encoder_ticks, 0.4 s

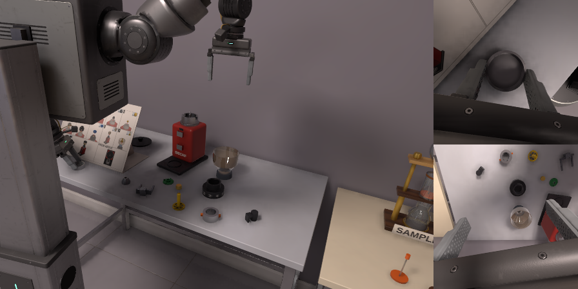R joints -5 133 8 139 -56 27 153, 319 -420 492, 0 0 -100, 0 100 0, 110. L joints 58 45 -118 90 -13 -4 -128, 425 247 21, 15 -48 -87, -95 -30 0, 54. Torso joints 909. Base. Camera -619 -575 703, 89 17 -42, 22 -97 6
1995,3561,2138,3633,1416,2358,3787,110,2706,2562,701,3072,1903,1999,588,54,909,0,0,2048

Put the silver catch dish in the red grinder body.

1995,3560,2138,3633,1416,2358,3787,110,2717,2572,702,3093,1893,1991,592,45,909,0,0,2048
